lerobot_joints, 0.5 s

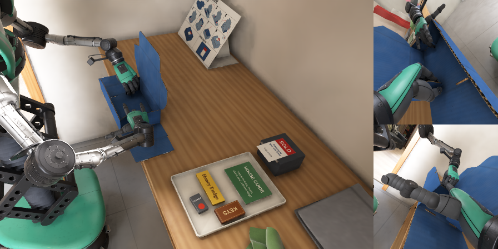R joints 33 47 -55 83 125 -53 -99, 421 -114 760, 6 45 -89, 1 89 45, 87, tips 123 11 37, 26 144 97, -2 84 126, -11 70 119, -39 124 84. L joints 25 34 -37 99 60 -61 -54, 462 94 780, 21 3 -98, -16 99 0, 0, tips 18 -38 124, 19 -54 126, 4 -52 126, -12 -50 121, -27 -49 109. Torso joints 279. Base. Camera 253 -933 1573, 32 65 -69, 91 -40 5
{"right_j1.pos": 32.6, "right_j2.pos": 47.5, "right_j3.pos": -54.9, "right_j4.pos": 82.5, "right_j5.pos": 125.0, "right_j6.pos": -53.2, "right_j7.pos": -99.1, "right_grip.pos": 91, "right_thumb_x.pos": 123.5, "right_thumb_y.pos": 11.1, "right_thumb_z.pos": 36.8, "right_index_x.pos": 26.1, "right_index_y.pos": 143.5, "right_index_z.pos": 96.7, "right_middle_x.pos": -2.1, "right_middle_y.pos": 83.6, "right_middle_z.pos": 125.7, "right_ring_x.pos": -11.4, "right_ring_y.pos": 69.7, "right_ring_z.pos": 119.3, "right_little_x.pos": -38.5, "right_little_y.pos": 123.7, "right_little_z.pos": 84.5, "left_j1.pos": 25.1, "left_j2.pos": 34.1, "left_j3.pos": -37.2, "left_j4.pos": 98.8, "left_j5.pos": 59.7, "left_j6.pos": -61.1, "left_j7.pos": -54.1, "left_grip.pos": 0, "left_thumb_x.pos": 17.8, "left_thumb_y.pos": -37.9, "left_thumb_z.pos": 123.7, "left_index_x.pos": 19.4, "left_index_y.pos": -54.4, "left_index_z.pos": 125.9, "left_middle_x.pos": 3.8, "left_middle_y.pos": -51.9, "left_middle_z.pos": 125.6, "left_ring_x.pos": -12.4, "left_ring_y.pos": -49.5, "left_ring_z.pos": 121.1, "left_little_x.pos": -27.2, "left_little_y.pos": -48.6, "left_little_z.pos": 109.0, "t1.pos": 278.7, "forward.pos": 0.0, "left.pos": 0.0, "turn_left.pos": 0.0}

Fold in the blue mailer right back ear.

{"right_j1.pos": 33.7, "right_j2.pos": 46.2, "right_j3.pos": -56.8, "right_j4.pos": 80.3, "right_j5.pos": 122.5, "right_j6.pos": -52.7, "right_j7.pos": -97.4, "right_grip.pos": 76, "right_thumb_x.pos": 123.3, "right_thumb_y.pos": 10.7, "right_thumb_z.pos": 37.6, "right_index_x.pos": 27.7, "right_index_y.pos": 142.6, "right_index_z.pos": 97.6, "right_middle_x.pos": -2.1, "right_middle_y.pos": 75.9, "right_middle_z.pos": 126.3, "right_ring_x.pos": -11.3, "right_ring_y.pos": 69.1, "right_ring_z.pos": 120.0, "right_little_x.pos": -41.5, "right_little_y.pos": 122.5, "right_little_z.pos": 84.7, "left_j1.pos": 27.1, "left_j2.pos": 35.6, "left_j3.pos": -35.9, "left_j4.pos": 102.5, "left_j5.pos": 60.9, "left_j6.pos": -65.2, "left_j7.pos": -51.0, "left_grip.pos": 31, "left_thumb_x.pos": 15.8, "left_thumb_y.pos": -21.7, "left_thumb_z.pos": 124.8, "left_index_x.pos": 20.4, "left_index_y.pos": -69.8, "left_index_z.pos": 125.8, "left_middle_x.pos": 3.7, "left_middle_y.pos": -67.5, "left_middle_z.pos": 125.5, "left_ring_x.pos": -12.4, "left_ring_y.pos": -67.8, "left_ring_z.pos": 121.0, "left_little_x.pos": -28.3, "left_little_y.pos": -67.6, "left_little_z.pos": 109.9, "t1.pos": 278.0, "forward.pos": 0.1, "left.pos": 0.0, "turn_left.pos": 0.0}
